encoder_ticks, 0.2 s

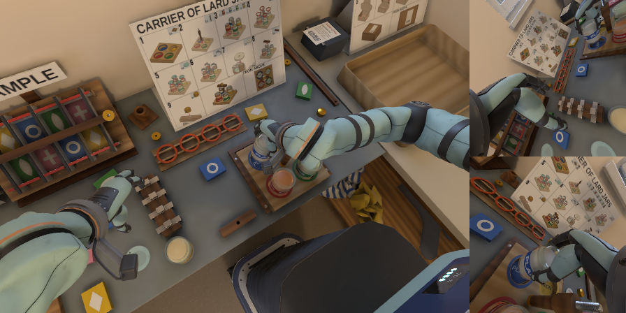R joints 53 25 -58 112 64 -130 128, 445 -27 107, 1 0 -100, 99 -14 1, 50, tips 13 8 105, 18 71 105, 3 70 105. L joints 68 100 -73 126 99 -42 21, 422 298 211, 0 0 -100, -81 58 0, 68, tips 13 1 104, 18 -79 105, 3 -80 105. Torso joints 279. Base. Camera 255 210 656, 33 -25 -91, -51 -86 6
2647,2328,1387,3319,2773,572,3508,50,13,8,105,18,71,105,3,70,105,2821,3188,1222,3482,3173,1574,2287,68,13,1,104,18,-79,105,3,-80,105,279,0,0,2048

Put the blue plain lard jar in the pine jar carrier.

2639,2312,1371,3298,2755,579,3514,35,14,26,103,18,59,104,3,64,104,2822,3186,1222,3482,3172,1573,2290,68,13,1,104,18,-79,105,3,-80,105,279,0,0,2048
